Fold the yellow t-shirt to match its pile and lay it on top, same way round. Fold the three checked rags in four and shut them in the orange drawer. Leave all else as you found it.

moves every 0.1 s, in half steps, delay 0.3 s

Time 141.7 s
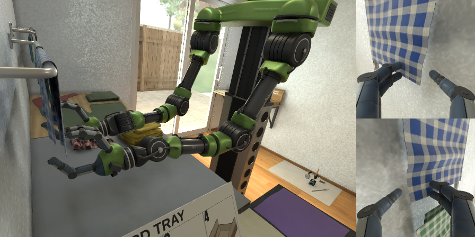C521 R406560389432447450543415531055t500464646i512536647m488535647e504571492 L440558344432447450457585469054t500536645i512464646m488465647e562574420

Rt500505500i500495500m500495500 Lt500496500i500505500m500505500
Rt500505500i500495500m500495500 Lt500496500i500505500
Rt500505500i500495500m500495500 Lt500496500i500505500m500505500
Rt500505500i500495500m500495500 Lt500496500i500505500m500505500
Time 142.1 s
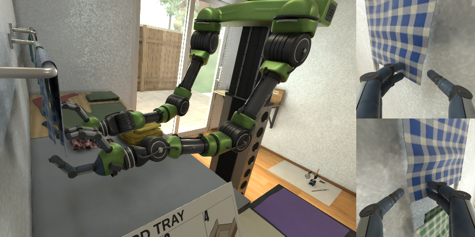C521 R406560389432447450543415531045t500469646i512531647m488530647e504571492 L441557344432447450457585469045t500532645i512469646m488470646e562574420

Rt500505500i500495500m500495500 Lt500496500i500505500
Rt500505500i500495500m500495500 Lt500496500i500505500m500505500
Rt500505500i500495500m500495500 Lt500496500i500505500m500504500
Rt500505500i500495500m500495500 Lt500496500i500505500m500505500
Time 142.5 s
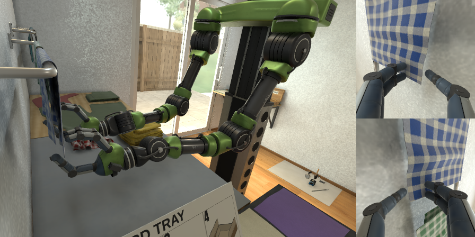C521 R406560389432447450543415531033t500475646i512525647m488525647e504571492 L441558344432447450457585469034t500527645i512475646m488475646e562574420

Rt500505500i500495500m500495500 Lt500496500i500505500m500504500
Rt500505500i500495500m500495500 Lt500496500i500505500m500504500
Rt500505500i500495500m500495500 Lt500496500i500505500m500504500
Rt500505500i500495500m500495500 Lt500496500i500505500m500504500
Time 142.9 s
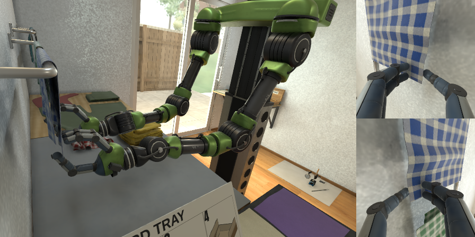C521 R406560389432447450543415531021t500481646i512519647m488519647e504571492 L441558344432447450457585469024t500522645i512481646m488480646e562574420

Rt500505500i500495500m500495500 Lt500496500i500505500m500504500
Rt500505500i500495500m500495500 Lt500496500i500505500m500504500
Rt500505500i500495500m500495500 Lt500496500i500505500m500505500
Rt500505500i500495500m500494500 Lt500496500i500505500
